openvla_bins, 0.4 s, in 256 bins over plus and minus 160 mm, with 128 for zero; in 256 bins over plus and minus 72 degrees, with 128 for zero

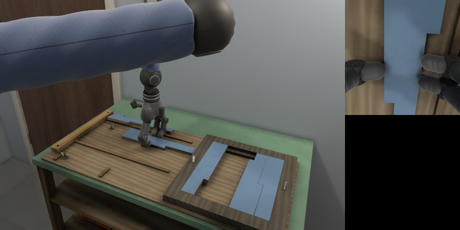R -77 98 1138, -1 87 49, 43 -44 79, 43, tips 0 -33 159, 15 33 161, -15 33 161. Base. Camera 648, 1 -88 -47

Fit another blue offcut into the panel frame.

129 121 125 128 128 128 47 128 130 127 128 126 128 128 126 128 128 128 128
